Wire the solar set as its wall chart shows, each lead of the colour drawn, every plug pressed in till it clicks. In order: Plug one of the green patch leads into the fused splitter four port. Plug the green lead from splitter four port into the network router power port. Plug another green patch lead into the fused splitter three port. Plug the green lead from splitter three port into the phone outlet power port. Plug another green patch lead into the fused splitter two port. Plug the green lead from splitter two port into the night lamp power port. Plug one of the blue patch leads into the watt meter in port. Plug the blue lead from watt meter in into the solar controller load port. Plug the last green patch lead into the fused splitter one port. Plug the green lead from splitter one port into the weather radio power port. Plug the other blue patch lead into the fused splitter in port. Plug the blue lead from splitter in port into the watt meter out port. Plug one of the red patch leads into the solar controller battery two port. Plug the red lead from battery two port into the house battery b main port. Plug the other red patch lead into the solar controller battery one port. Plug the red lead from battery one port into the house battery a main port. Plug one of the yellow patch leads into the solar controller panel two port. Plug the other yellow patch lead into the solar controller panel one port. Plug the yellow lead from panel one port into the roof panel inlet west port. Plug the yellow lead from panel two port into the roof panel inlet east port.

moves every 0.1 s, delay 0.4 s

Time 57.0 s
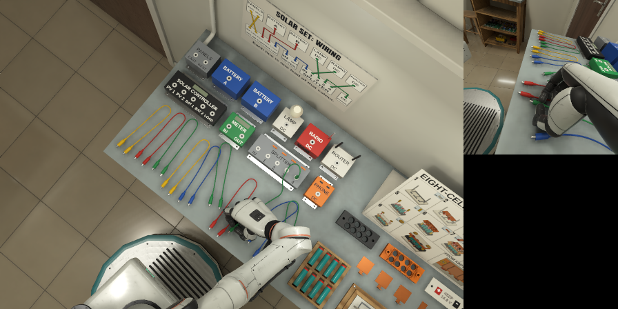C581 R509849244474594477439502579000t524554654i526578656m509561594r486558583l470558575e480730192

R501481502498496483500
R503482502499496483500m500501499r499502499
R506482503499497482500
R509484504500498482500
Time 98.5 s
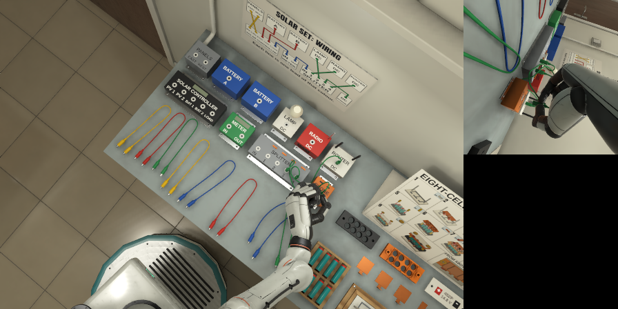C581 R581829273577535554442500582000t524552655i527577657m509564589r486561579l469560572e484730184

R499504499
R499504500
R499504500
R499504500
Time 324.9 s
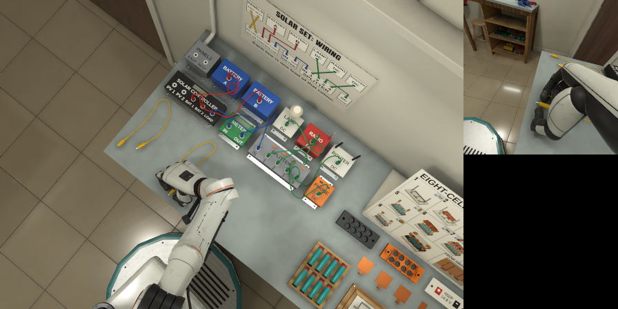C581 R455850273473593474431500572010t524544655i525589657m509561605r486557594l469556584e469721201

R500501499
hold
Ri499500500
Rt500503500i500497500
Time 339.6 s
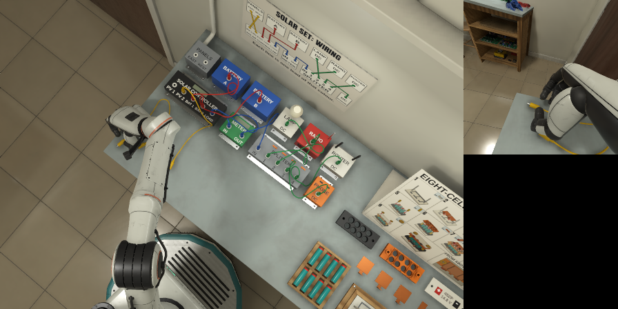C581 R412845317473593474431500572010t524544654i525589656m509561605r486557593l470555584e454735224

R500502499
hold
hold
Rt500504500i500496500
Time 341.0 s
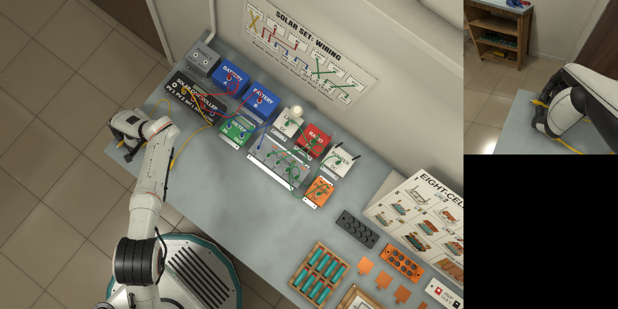C581 R412850316473593474431500572000t525550655i526581657m509561605r486557593l470555584e454736226

Rt501509495i502490494m500500495r500500496l501501496
Rm500500495r500500496
Rt500508497i501491496m500500495r500500496l501501497
Rt500505498i500495498m500500496r500500496l501501497
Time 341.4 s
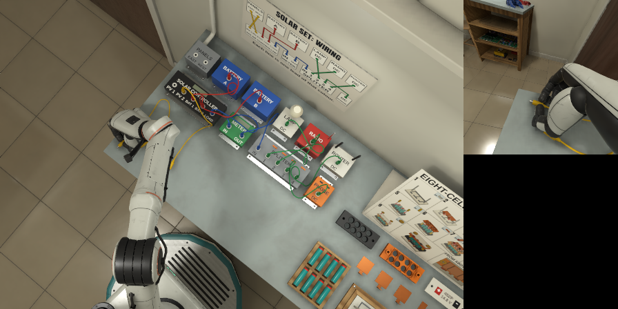C581 R412850316473593474431500572000t525552654i526579657m509562604r486557593l470556584e454736226

Rt500503499m500500496r500501496l500501497
R500496499502500500500t500505498m500500496r500501496l500501497
R500489498504501499500t500506498i501493497m500500496r499501496l500501497
R499480497507501497500t500505498i501494497m500500496r499501496l500501497
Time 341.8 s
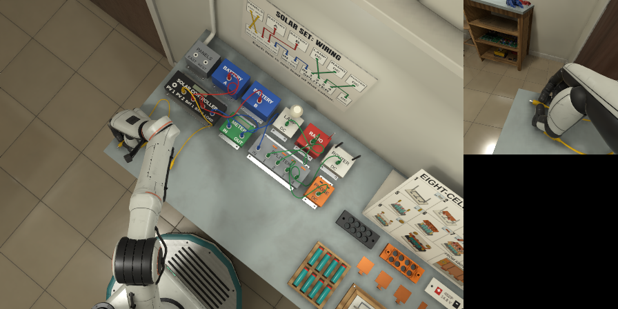C581 R412850316473593474431500572000t525553654i526578656m509562597r486557587l470557579e454736226

R498473496512501494500i501495498m500501497l500501497
R500470497515502492500t501506497i501494497m500502498r500502498
R504471500516502491500t501507497i501493496m500502498
R509475504516503490500t501508496i502492495m500501499r500502499
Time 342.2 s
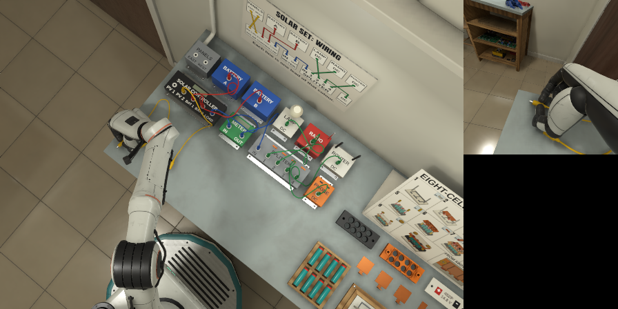C581 R412848316474594478432498573000t524552654i526578656m509562592r486558582l469559575e454734224

R513479508515505490500t501509496i502491495
R517482511515506490500t501510496i502490495
R519485513514506488500
R520487515513506487500t502511495
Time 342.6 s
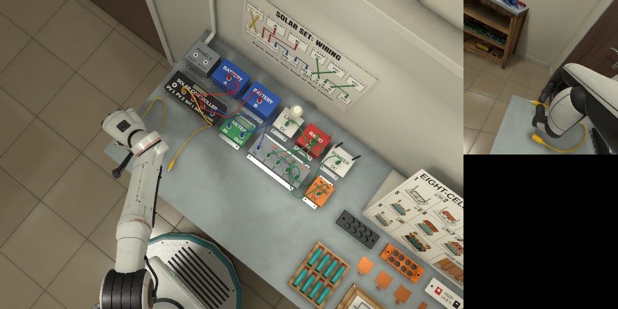C581 R413836318485599500433490574000t524553654i526578656m509564589r486560580l469559573e452724210

R520489517513506487500
R521491517512507486500
R522492518511508485500
R521492519510507485500
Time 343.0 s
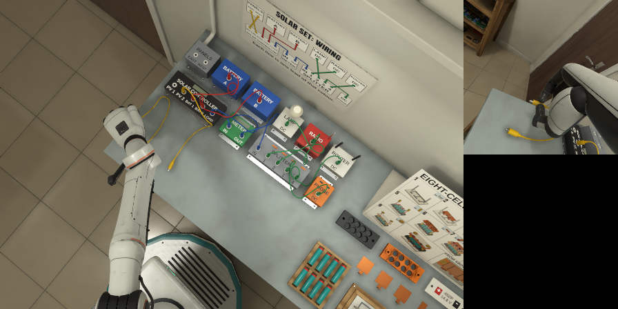C581 R422829324502598522438484577000t525553654i526577656m509564589r486561579l469559572e451719200

R520493518509507486500
R520493519508508486500
R520494519507508485500
R520495518506508485500
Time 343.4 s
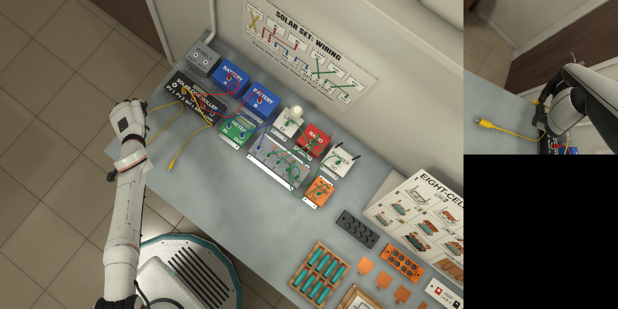C581 R432825333524590536443483580000t525553654i526577656m509564589r486561579l469559572e450718197

R519496519505508485500
R519496521505509485500
R519497521504509485500
R518498521504509485500
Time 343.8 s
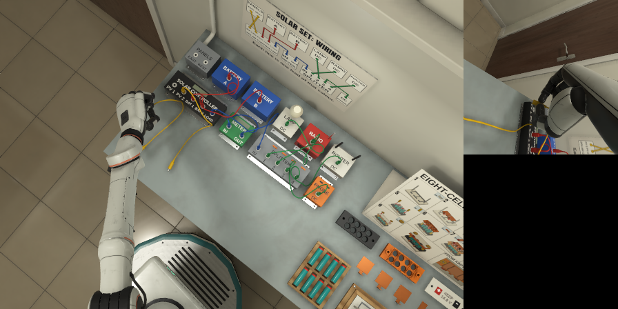C581 R443823341546579541449485585000t525553654i526577656m509564589r486561579l469559572e447720201

R517499521504509485500
R517501522503510485500
R516503524502510485500
R511509524501509485500
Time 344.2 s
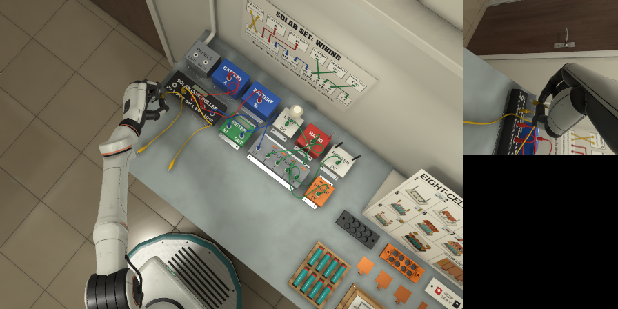C581 R452821350567565537459490590000t525553654i526577656m509564589r486561579l469559572e444724209

R502517522501508486500
R494521517500506488500
R490520512500503492500
R492514506500500496500
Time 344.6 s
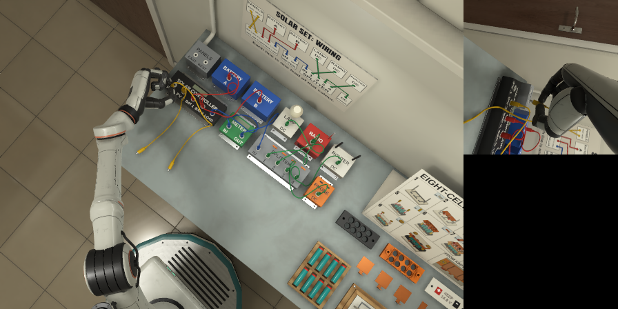C581 R461821360583548527471495596000t525553654i526577656m509564589r486561579l469559572e440734222

R496507502t501509496i502491495
Rt500508497i501492496
Rt500504498i500495498r499501499l500500499
hold
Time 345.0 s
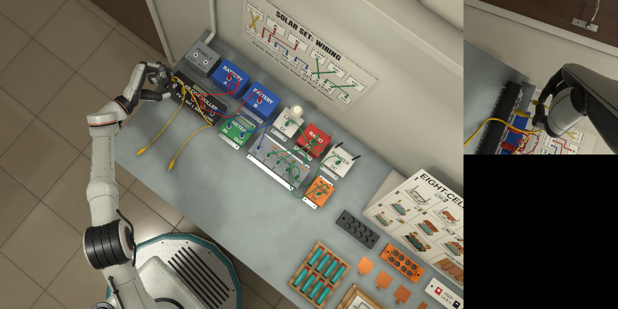C581 R459828366591536520479500598000t525553654i526577656m509564589r486561579l469559572e434748234

hold
R500504499503500500500i501495497l501500500
R500509499504500500500
R499510499t501505498
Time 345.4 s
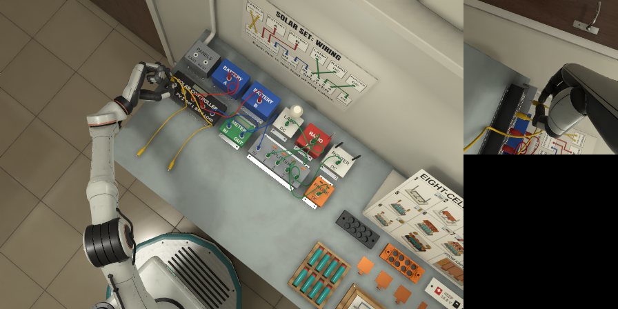C581 R458829366591535520478500598000t525553654i526578657m509564589r486561579l469559572e433750235

R499505499t501507497i501493496
R500504499t501505498i501495497
R501504499
R501503499501500500500
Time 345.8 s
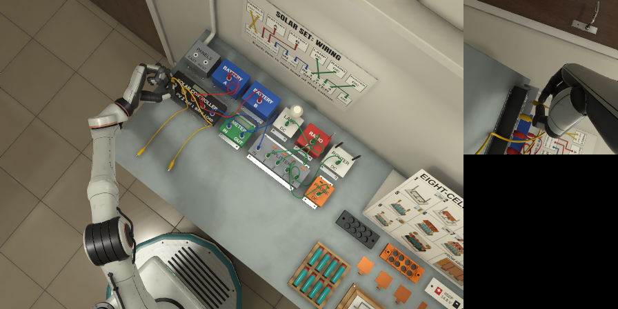C581 R458832366591535522478497598000t524552654i526578657m509564589r485561579l469560572e433751236

R500502499
R500502499
Rt501507497i501494497
Rt501508497i501493497
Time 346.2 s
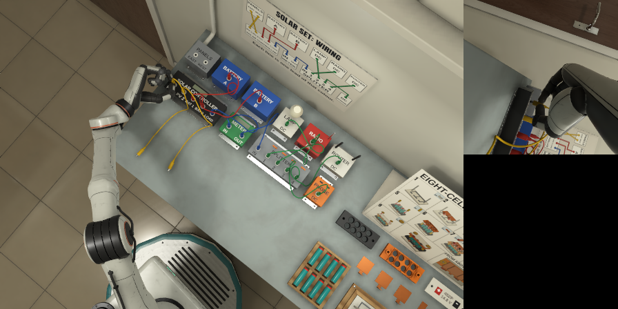C581 R458834367591534522478497598000t525552654i526577656m509564589r485561579l469560572e432752237

Rt502509496i502492496
Rt502512495i502489494m500500501r500500501l501500501
R500502498t503519490i503482489
R500504498501500501500t504521488i504480487
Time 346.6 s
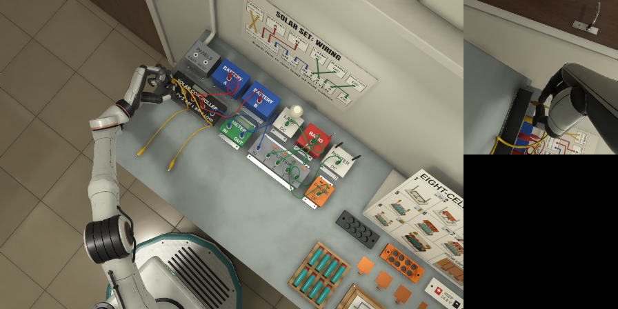C581 R458835367591534522478496597000t524553654i526577656m509564589r485561579l469560572e432753237

R500507498t504522488i504479487
R500511497m500500499
R500512497
R500513498r500500499
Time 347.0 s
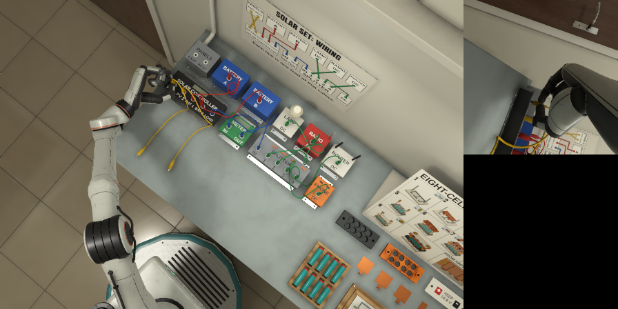C581 R458835367591534522478496597000t524553654i528578657m509564590r486561580l469560572e432753237

R501512498
hold
R501504499
R501501500
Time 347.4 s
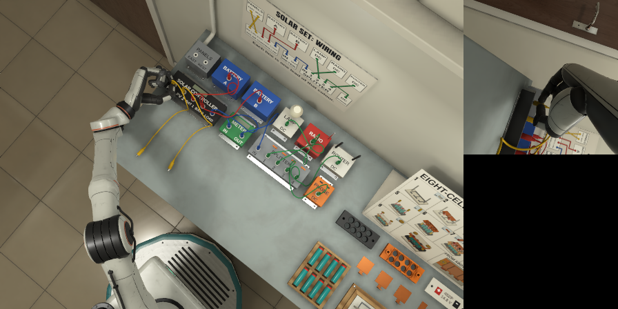C581 R458837366591535523478495597000t523554654i526577657m509564589r486561580l469560572e432753237

R501500500
hold
hold
hold
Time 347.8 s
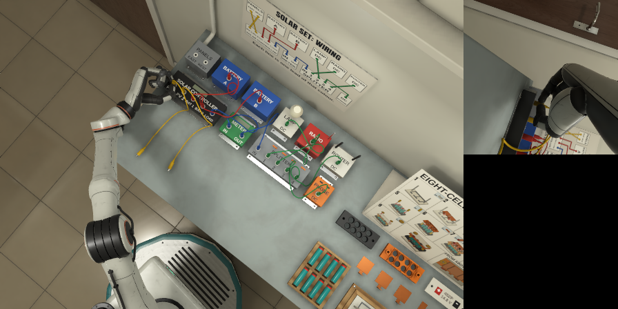C581 R458837366591535522478495597000t523553654i526577657m509564589r486561579l469560572e432754238

Rt502511495i502489494
Rt499500500i500499500l500500501
R500501499t500499500i500501500l500500501
Rt500498500i500502500l501500500
Rt501498500i500502500l501500500
Rt501497500i500503500
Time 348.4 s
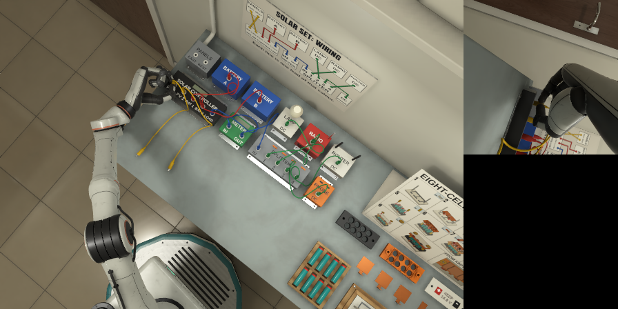C581 R458837366591535522478495597000t523553655i526577657m509564589r486561579l469560572e432753238

Rt501492500i499510499m500499506r500498505l501498503
Rt501494500m500499508l500498504
Rm500499508r500496506l501497507
Rm499500508r500498507l501499505
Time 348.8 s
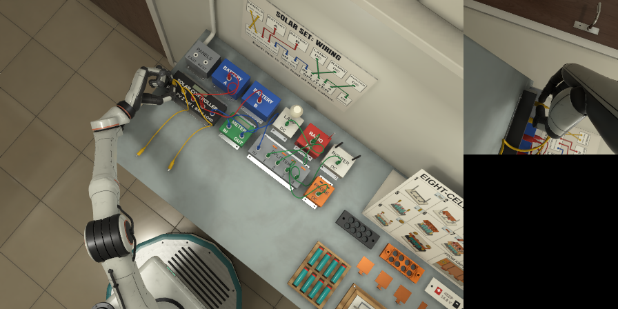C581 R458837366591535522478495597000t523551655i526580657m509564589r486561579l469560573e432754238

Rm499499508r500499506l501500504
Rm500499505r500501505l501500502
Ri500499500m500500503r500500503l500500502
R500499499r500500503l500500502
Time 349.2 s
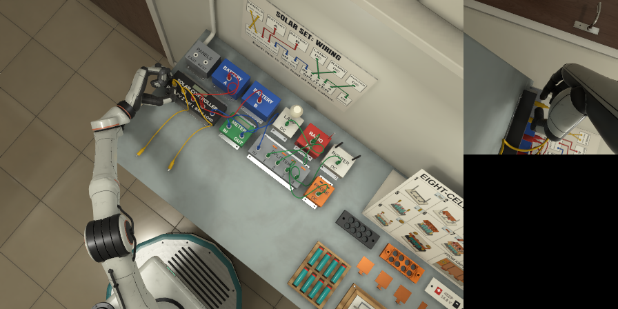C581 R458837366591535522478495597010t524544655i525589656m509562598r486557586l469556579e432754238

Rl500500502
hold
R498497498l501499501
R496494498
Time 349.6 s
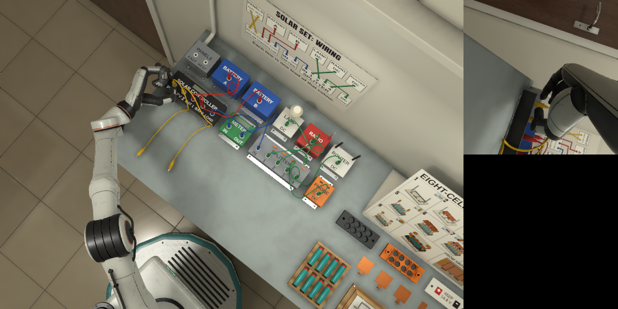C581 R458837366591535522478495597010t524544655i525589656m509562604r486557592l469556582e432754238

R493491498
R491488497
R492481496501499501500
R495473496502497504500
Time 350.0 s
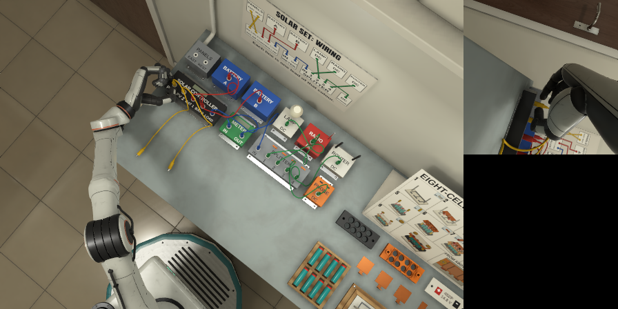C581 R458837366591535522478495597010t524544655i525589657m509562605r486557594l470556584e432754238

R497470494502494508500
R498474491500491512500
R498479485499489515500
R497485480498489516500
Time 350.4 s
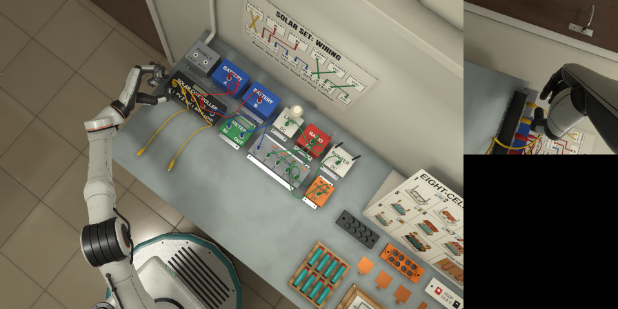C581 R454831366590536524477494597010t524544655i525589657m509562605r486557594l470555584e431751235

R495491477496489516500
R495495476495489515500
R496497476494490516500
R496498476493490516500
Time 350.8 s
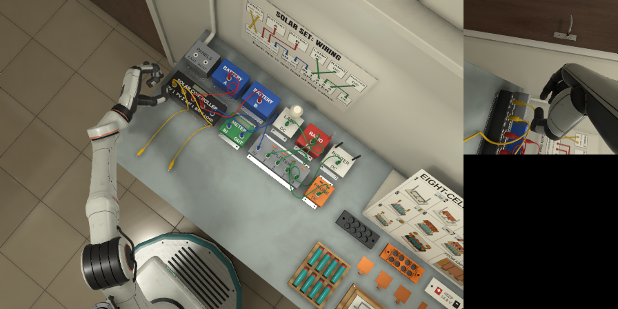C581 R452821362578551536465488593010t524544655i525589657m509562605r486557594l470555584e437737224

R496499476493490516500
R496501475492491516500
R497502475491491516500
R496503477491492516500
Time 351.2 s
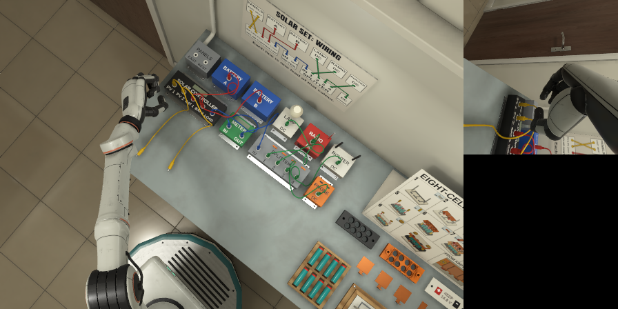C581 R449820352559569543453486587010t524544655i525589657m509562605r486557594l470555584e444725211

R497505477490492516500
R497506478489493514500
R498506478488493514500
R497506479487493514500
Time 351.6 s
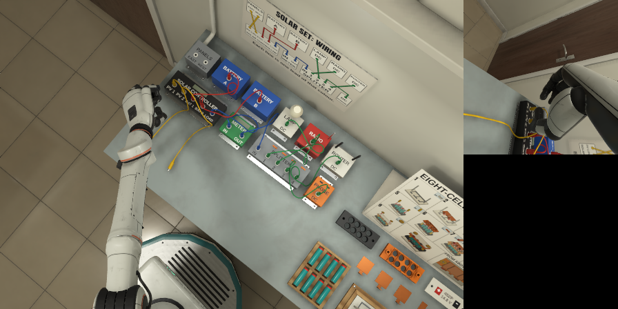C581 R445821342536584542444484581010t524544655i525589657m509562605r486557594l470555584e450720202

R497507481486494513500
R496508482486494512500
R496509483486494512500
R497510485485494511500
